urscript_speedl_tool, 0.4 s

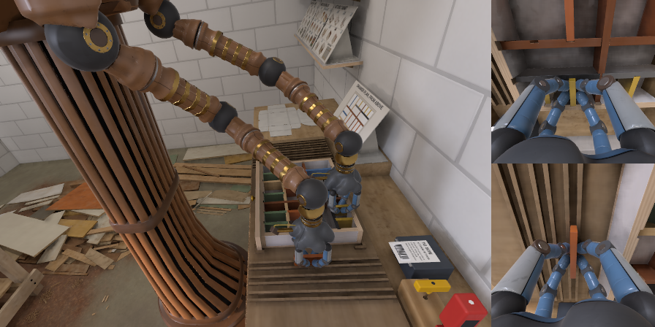R 116 734 487, 0 100 -1, 74 0 67, 19, tips 0 -19 179, 19 1 179, 1 19 178, -19 -1 178. L 267 707 679, -2 100 2, -65 -2 76, 18, tips 0 19 178, 19 -3 178, 3 -19 177, -18 3 177. Base. Camera 793, -8 56 82, 99 13 0

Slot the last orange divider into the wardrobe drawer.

speedl(in_tool([0.003, 0.000, -0.138, 0.00, 0.00, 0.00]), a=5) # right
rq_move(255) # right
set_thumb([0.000, 0.007, -0.004]) # right
set_index([-0.006, -0.007, -0.002]) # right
set_middle([-0.004, -0.004, -0.004]) # right
set_ring([0.008, 0.001, -0.004]) # right
speedl(in_tool([-0.048, 0.098, -0.098, 0.00, 0.00, 0.00]), a=5) # left
rq_move(224) # left
set_thumb([0.000, 0.004, 0.000]) # left
set_index([0.003, 0.002, -0.002]) # left
set_middle([0.001, -0.004, 0.000]) # left
set_ring([-0.004, 0.000, 0.000]) # left
set_base([0.000, 0.000, 0.000])
